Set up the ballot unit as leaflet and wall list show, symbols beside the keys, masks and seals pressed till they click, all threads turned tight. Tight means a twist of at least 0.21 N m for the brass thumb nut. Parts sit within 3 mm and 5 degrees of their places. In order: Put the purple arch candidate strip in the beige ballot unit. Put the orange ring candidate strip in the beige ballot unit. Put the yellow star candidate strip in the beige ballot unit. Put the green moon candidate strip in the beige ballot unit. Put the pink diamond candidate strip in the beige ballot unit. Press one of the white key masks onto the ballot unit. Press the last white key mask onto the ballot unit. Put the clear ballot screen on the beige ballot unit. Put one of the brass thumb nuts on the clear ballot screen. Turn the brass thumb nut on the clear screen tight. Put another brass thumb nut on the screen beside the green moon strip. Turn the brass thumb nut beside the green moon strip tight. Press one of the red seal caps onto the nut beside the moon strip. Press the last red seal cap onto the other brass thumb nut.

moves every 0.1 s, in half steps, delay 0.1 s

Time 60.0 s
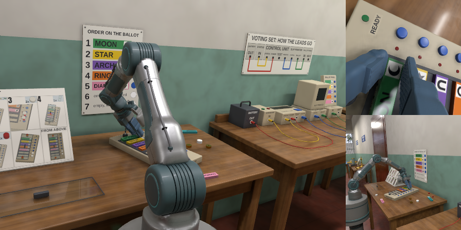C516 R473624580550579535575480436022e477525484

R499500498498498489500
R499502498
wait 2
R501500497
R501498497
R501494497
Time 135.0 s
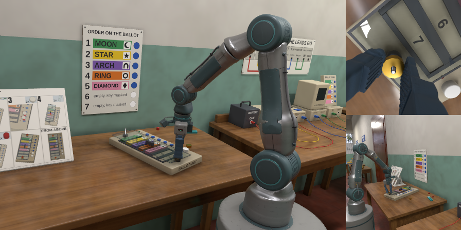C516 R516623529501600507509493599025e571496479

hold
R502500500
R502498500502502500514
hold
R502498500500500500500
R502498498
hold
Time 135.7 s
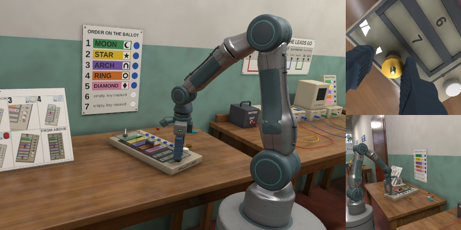C516 R516623529501600507510493599039e571496479

R502496502500496500500
R500496504500490500500
R496496504500468500500
R494498500500442500500
R490498496500414502500
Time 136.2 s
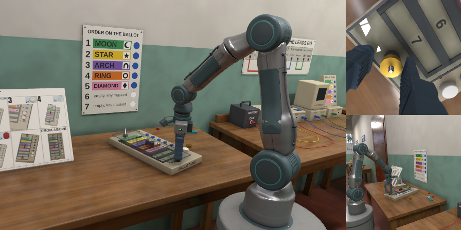C516 R516623530501600507500493600039e571497479

R487498492500394502500
R488498490502384501500
R489498487502382501500
R491498485499382502500
R495496484498384501500
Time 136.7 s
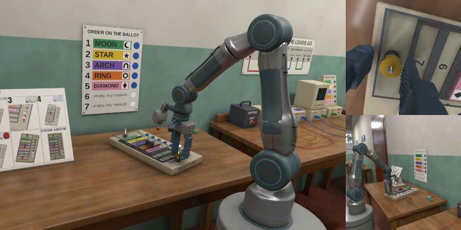C516 R512623528494600506416492554039e572496479

R499498485498384501500
R503498481500382500500
R505498482500382500500
R508496483500382502500
R511498487497382501500
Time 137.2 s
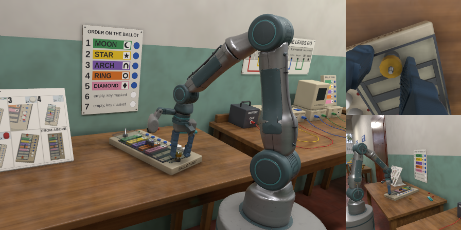C516 R512623524492600499406492466039e572496479

R515498488498382499500
R515498490500382500500
R519498492500382500500
R520498496500384500500
R518498501500384500500
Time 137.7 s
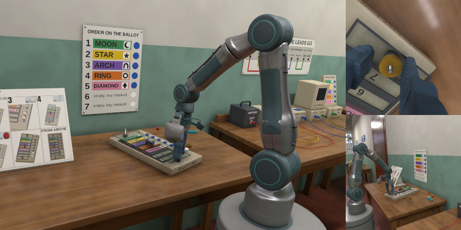C516 R515622522497600492491492401039e572496479

R518498504500382500500
R517498508500382498500
R516498509501382498500
R512498511500384500500
R509498513500384500500
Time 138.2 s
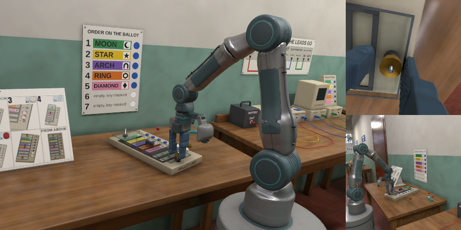C516 R519623523505600494581492441039e571497480

R507498517500384500500
R503498516502382499500
R500496516502386502500
R497496512502400502500
R495498509500422500500
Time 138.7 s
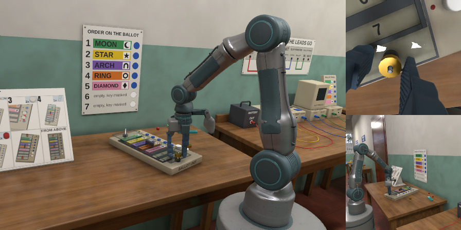C516 R520623527507600501593493537039e571497480

R495500502500452500500
R494500498500478500461
R498498496502494501500
hold
hold
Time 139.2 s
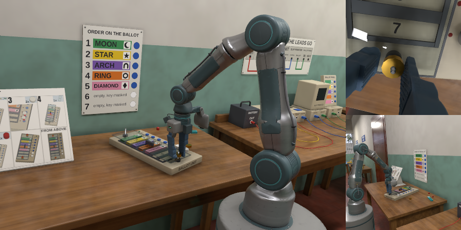C516 R518623528507600503577493563025e570497480

R501498498500506500500
R503498497500528500500
R505498494500556500500
R505498489500586500500
R505498487500606500500
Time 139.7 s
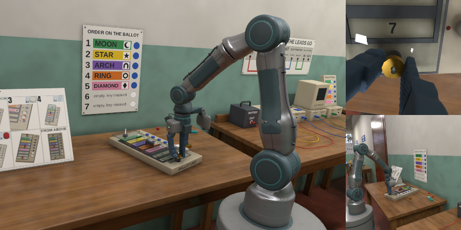C516 R519623527507600502591493541025e570497480

R503498486500616500500
R500498486500620500500
R497498486500620500500
R494498487500618500500
R494498489500618500500
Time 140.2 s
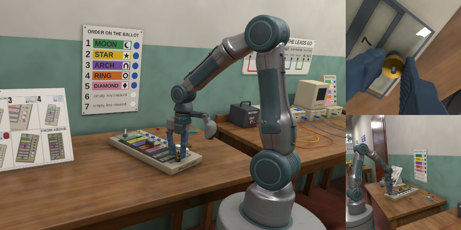C516 R519623524506600495588493453025e570497481

R492498491498618501500
R489496494499618502500
R488496496500618500500
R490496499500620500500
R490496502500620500500
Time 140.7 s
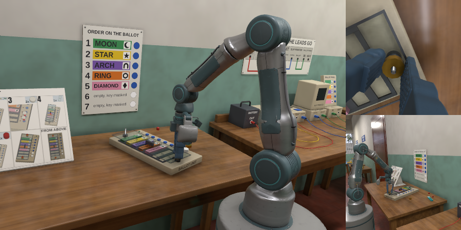C516 R515623523498600492494492400025e571497480

R490498504500618502500
R491498506501618502500
R494498509500618500500
R496498510500620500500
R498498511500620500500
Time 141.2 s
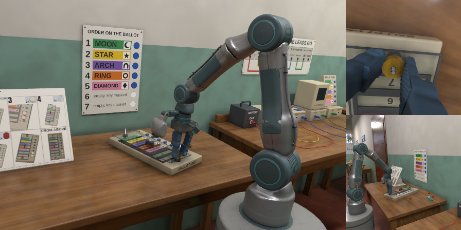C516 R513623524492600497411492455025e572496479

R500498511502618501500
R504498511502618500500
R507498510500618500500
R509498510500620500500
R511498508500618500500
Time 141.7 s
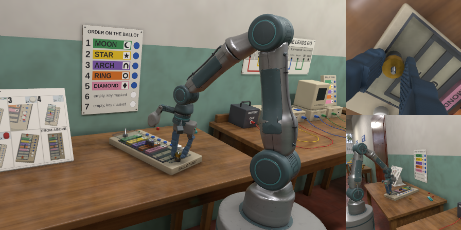C516 R513623528494600505416492554025e572496479

R512498506500618500500
R513498503500616500500
R513498500501602498500
R511498499501580498500
R506498499500546500500
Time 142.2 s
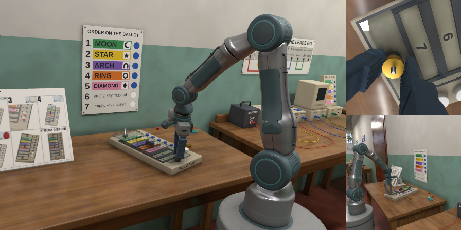C516 R515623529500600507490493599025e571496479

hold
hold
hold
R502498498502500500514
hold
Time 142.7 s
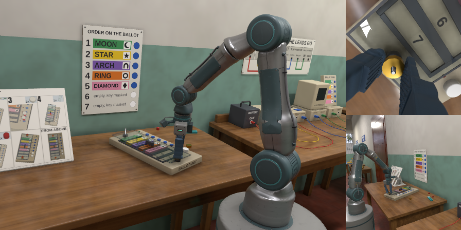C516 R516623529501600507510493599025e571497479

hold
hold
hold
hold
R500496500500498500500
R500496502500494500500
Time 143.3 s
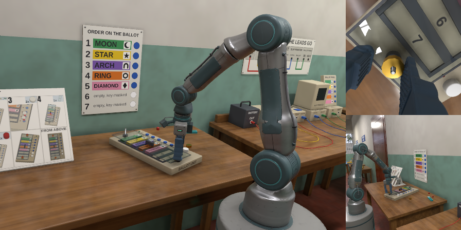C516 R516623529501600508510492599039e571496479

R498496504500478500500
R496498502500456500500
R492498498500428500500
R488498493500402500500
R487496491500388500500
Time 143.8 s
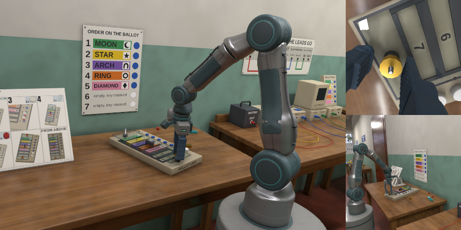C516 R514623530499600508473492596039e571496479

R489496489499384502500
R492498487499382502500
R493498484499382501500
R496498483500382500500
R500498483500382500500
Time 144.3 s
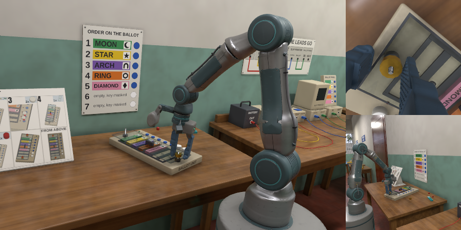C516 R512623527492600503404492527039e572496479

R503498483500382500500
R507498482498382502500
R510498484498384501500
R513498486500384500500
R516496489500382500500
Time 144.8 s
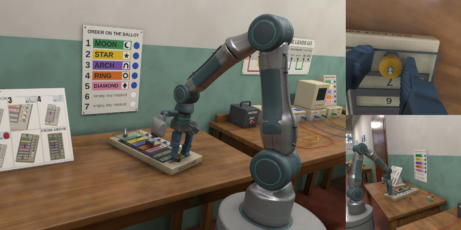C516 R513623523493600495427491432039e572496479

R516496491500382500500
R518498495500382500500
R518500499500382500500
R520498502500382498500
R518498504500384498500
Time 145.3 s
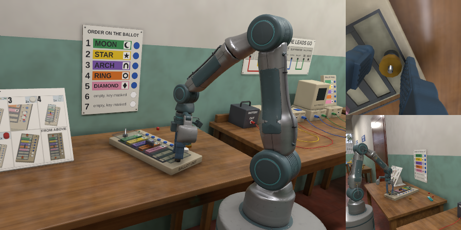C516 R516623522499600492522492403039e572496480

R516498508500384500500
R515498511500382500500
R512498514500382500500
R508498514502382499500
R503498516502384499500
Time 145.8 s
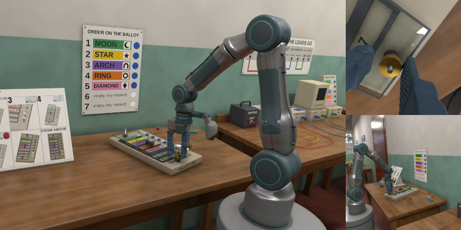C516 R520623524506600495595493469039e571497480

R500496516500384500500
R498496514500392502500
R498498512502410502500
R498498506502438501500
R496498500500466500500
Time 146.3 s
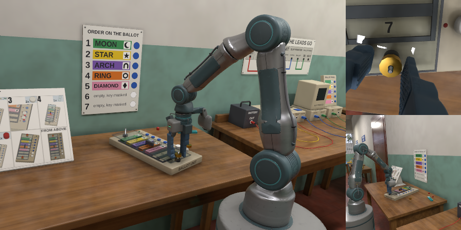C516 R519623528506600503581493558039e571497480

R495498496500486500461
hold
hold
hold
R501498498
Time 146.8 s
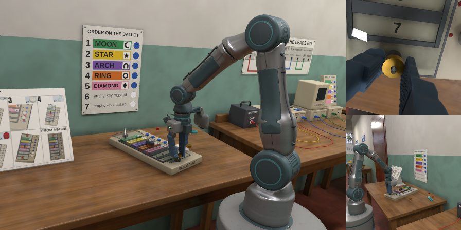C516 R518623528507600503577493563025e570497480

hold
R503498497502516501500
R504498495502542501500
R505498491500572500500
R505498489500598500500
R504498486500614500500
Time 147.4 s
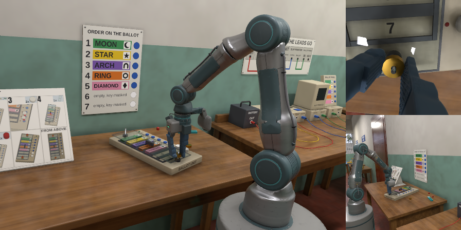C516 R519623527507600502591493541025e570497480

R501498486500618500500
R498498486498618500500
R496498487498618500500
R495498487498618501500
R492498488500618500500
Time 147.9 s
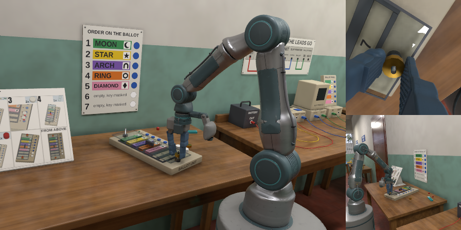C516 R518623524505600494583493444025e570497481

R491498492500620500500
R490498494500620500500
R489498496499618502500
R490498499500618502500
R490498503500618502500
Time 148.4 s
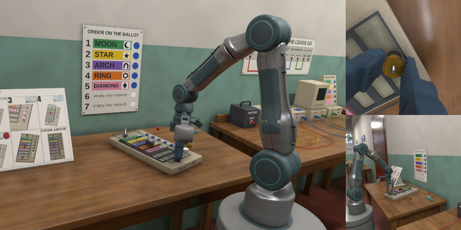C516 R515623523497600493484492402025e572497480

R491498505498620501500
R492498506498620501500
R495498507500618500500
R498498509500618500500
R499498511500618500500
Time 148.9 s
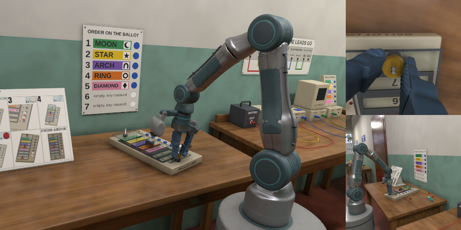C516 R512623525492600498407492464025e572496479

R501498511500620500500
R505498510502620500500
R507498509502618500500
R509498507500618500500
R510498505500620500500
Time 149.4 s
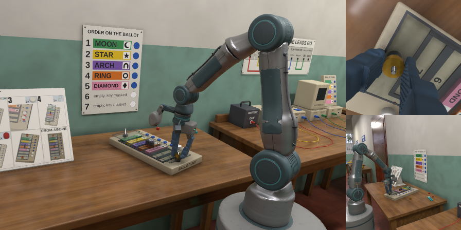C516 R513623528494600505416492554025e572496479

R513498504500620500500
R513498502500608500500
R511498500501590498500
R509498498500562498500
R504498498500530500500
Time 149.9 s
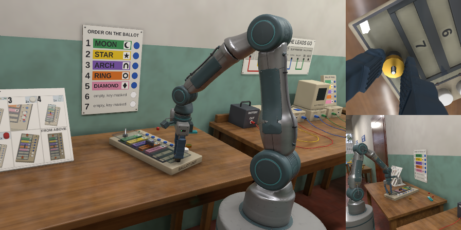C516 R516623529500600507496493600025e571496479

hold
hold
R500498498500500500514
hold
hold
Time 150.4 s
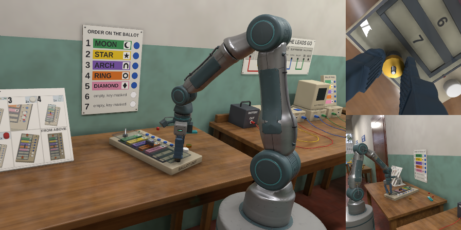C516 R516623529501600507510493599025e571497479

hold
hold
R502498500500496500500
R500498504500488500500
R498498504500466500500
R494498500500442500500
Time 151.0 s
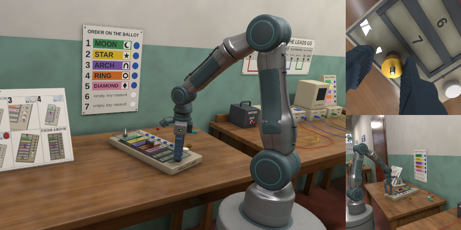C516 R516623530501600507507493600039e571497480

R490496496500414500500
R487496492502394502500
R488498490501384502500
R490498488499382502500
R491498485500382500500
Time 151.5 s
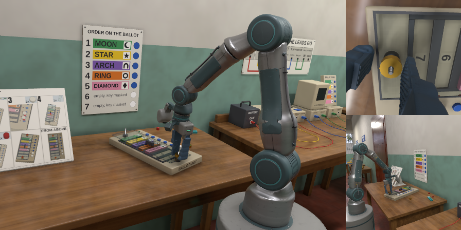C516 R513623528495600506429492570039e572496479

R493498485500384500500
R497498481498384501500
R502498483498382501500
R507498482500382502500
R508498483500382502500
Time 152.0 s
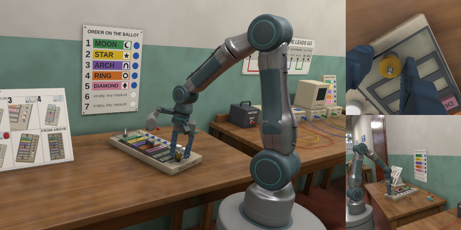C516 R511623525492600500401492486039e572496479

R512496485500382500500
R515498488498382499500
R515498490500382500500
R517498493500384500500
R518498497500384500500
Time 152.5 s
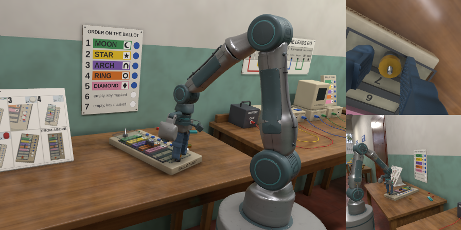C516 R514623522495600493471492405039e572496479

R520498500500382498500
R518498504500382500500
R517498506500382500500
R516498509500384500500
R513498512501382498500
